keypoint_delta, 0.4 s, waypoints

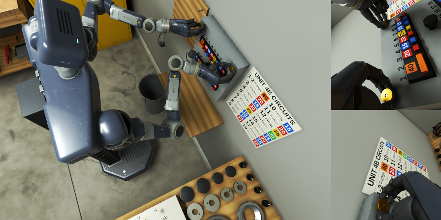R 299 656 474, 91 0 42, 41 20 -89, 19, tips 15 31 124, 24 65 125, 6 65 125, -10 43 55, -22 42 51. L 185 658 719, 91 1 42, -40 30 87, 18, tips 15 -33 123, 24 -64 125, 6 -67 125, -10 -43 56, -22 -42 51. Base. Camera 1989, 3 92 39, 100 -3 0

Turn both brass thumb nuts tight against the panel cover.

R497499499506503488495496512t501502499i500499500m500499500r500500500l500500500 L500498499504497490493502514t500498500i500501500m500501500r500500500l501501501 B500500500
